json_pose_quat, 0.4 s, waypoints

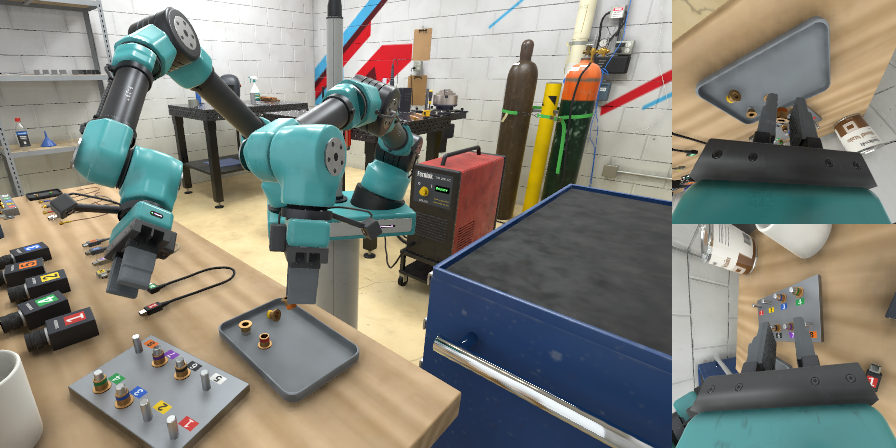R 767 -420 985, 83 -5 -56, -45 -65 -61, 25. L 799 -190 964, 28 -13 -95, 96 2 28, 19. Camera 1264 -221 1250, -92 16 -37, 17 99 0
{"right": {"position": [0.767, -0.420, 0.985], "rotation": [0.175, -0.797, 0.377, -0.438], "gripper": 0.025}, "left": {"position": [0.799, -0.190, 0.964], "rotation": [0.147, 0.699, 0.698, 0.054], "gripper": 0.019}}

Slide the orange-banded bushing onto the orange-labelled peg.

{"right": {"position": [0.746, -0.404, 0.993], "rotation": [0.304, -0.753, 0.390, -0.434]}, "left": {"position": [0.781, -0.202, 0.973], "rotation": [0.180, 0.580, 0.785, -0.118], "gripper": 0.000}}
